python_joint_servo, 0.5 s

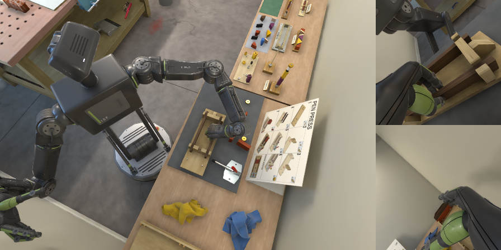R joints 26 42 45 132 -97 86 -94, 372 -320 423, 47 88 -9, 88 -47 5, 96, tips 15 -12 123, 21 106 124, 4 106 125, -13 107 122, -28 104 102. L joints 84 58 -96 74 121 -102 -133, 411 358 57, 2 -8 -100, 85 53 -2, 5, tips 13 -35 124, 22 -55 125, 3 -55 123, -10 -43 56, -22 -41 51. Torso joints 368. Base. Camera 632 49 1030, -33 22 -92, 59 81 -2
right.servo_j([0.461, 0.734, 0.790, 2.308, -1.696, 1.507, -1.645])
right.gripper.move(0.096)
right.move_thumb(0.015, -0.012, 0.123)
right.move_index(0.021, 0.106, 0.124)
right.move_middle(0.004, 0.106, 0.125)
right.move_ring(-0.013, 0.107, 0.122)
right.move_little(-0.028, 0.104, 0.102)
left.servo_j([1.468, 1.017, -1.668, 1.295, 2.115, -1.782, -2.319])
left.gripper.move(0.005)
left.move_thumb(0.013, -0.035, 0.124)
left.move_index(0.022, -0.055, 0.125)
left.move_middle(0.003, -0.055, 0.123)
left.move_ring(-0.010, -0.043, 0.056)
left.move_little(-0.022, -0.041, 0.051)
torso.move(0.368)
base.move(0.000, 0.000, 0.000)

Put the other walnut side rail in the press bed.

right.servo_j([0.457, 0.730, 0.792, 2.310, -1.696, 1.507, -1.649])
left.servo_j([1.485, 1.023, -1.691, 1.310, 2.124, -1.772, -2.317])
left.gripper.move(0.024)
left.move_thumb(0.013, -0.023, 0.124)
left.move_index(0.022, -0.068, 0.125)
left.move_middle(0.002, -0.068, 0.125)
left.move_ring(-0.010, -0.042, 0.058)
left.move_little(-0.021, -0.040, 0.051)
torso.move(0.370)
